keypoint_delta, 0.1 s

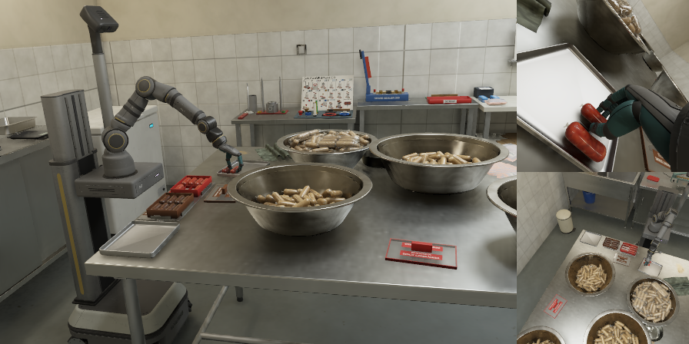R -129 553 1785, 1 100 0, 91 -1 -42, 17, tips 12 24 104, 18 53 106, 3 55 105. Base. Camera 1433, -2 30 95, 100 6 0

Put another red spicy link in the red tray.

R500495500513499494486499506t501508498i500494498m500498499 B500500500
